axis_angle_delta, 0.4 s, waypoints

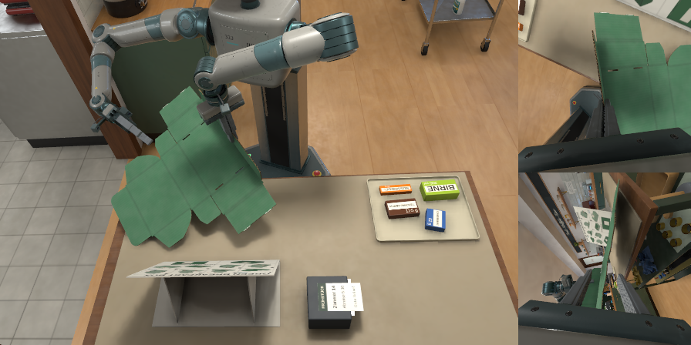R 511 -250 129, 31 95 -6, -35 5 -94, 60. L 478 111 219, -8 7 -99, 82 -57 -11, 2. Base. Camera 1229 644 1138, -54 -33 -77, -41 91 -10

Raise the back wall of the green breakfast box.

right position: 4.1 13.9 -1.3; rotation: 0.70 0.71 -0.11 1.6
left position: 0.0 0.0 0.0; rotation: -0.53 0.73 -0.42 0.2; gripper: 0.0
base: 0.0 0.0 0.0
